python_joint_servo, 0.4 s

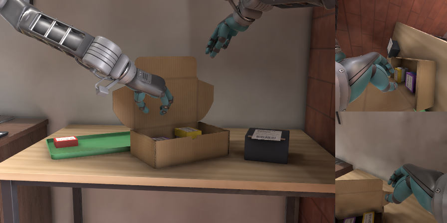R joints 17 39 -55 118 44 -42 24, 367 19 1087, -17 44 -88, 77 62 15, 30, tips 15 24 124, 24 69 125, 6 69 125, -10 40 66. L joints -25 37 -71 111 104 55 -142, 148 78 932, 60 33 -73, -52 85 -4, 29, tips 15 -24 125, 24 -69 126, 7 -69 126, -10 -40 66. Torso joints 617. Base. Camera -621 -518 1095, 80 57 -17, 58 -81 0
right.servo_j([0.292, 0.685, -0.957, 2.067, 0.761, -0.729, 0.425])
right.gripper.move(0.030)
right.move_thumb(0.015, 0.024, 0.124)
right.move_index(0.024, 0.069, 0.125)
right.move_middle(0.006, 0.069, 0.125)
right.move_ring(-0.010, 0.040, 0.066)
left.servo_j([-0.434, 0.648, -1.231, 1.930, 1.818, 0.968, -2.478])
left.gripper.move(0.029)
left.move_thumb(0.015, -0.024, 0.125)
left.move_index(0.024, -0.069, 0.126)
left.move_middle(0.007, -0.069, 0.126)
left.move_ring(-0.010, -0.040, 0.066)
torso.move(0.617)
base.move(0.000, 0.000, 0.000)

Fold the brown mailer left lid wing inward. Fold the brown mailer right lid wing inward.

right.servo_j([0.444, 0.588, -1.022, 1.807, 1.082, -0.738, 0.209])
right.move_middle(0.006, 0.068, 0.125)
left.servo_j([-0.442, 0.957, -1.304, 2.064, 1.702, 0.788, -2.400])
left.gripper.move(0.030)
left.move_ring(-0.010, -0.041, 0.066)
